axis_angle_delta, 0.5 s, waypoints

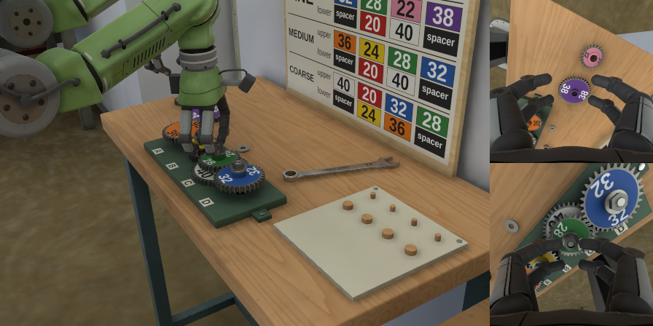R 403 -99 62, 0 0 -100, -66 -75 0, 21, tips 18 -19 131, 18 19 130, -18 18 130, -18 -18 130. L 479 240 105, 0 0 -100, 93 36 0, 55, tips 18 35 135, 18 -36 135, -18 -35 135, -18 35 135. Base. Camera 92 -864 466, 39 79 -47, 88 -47 -7

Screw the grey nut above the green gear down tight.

right position: -0.5 -1.4 0.1; rotation: 0.00 0.00 1.00 49.1; gripper: 2.2; thumb: 0.0 0.0 0.0; index: 0.0 0.1 0.0; middle: 0.0 0.0 0.0; ring: 0.0 0.0 0.0
left position: 0.0 0.0 0.0; rotation: 1.00 0.02 -0.02 0.1; gripper: 5.5; thumb: 0.0 0.0 0.0; index: 0.0 0.0 0.1; middle: 0.0 0.0 0.0; ring: 0.0 0.0 0.0
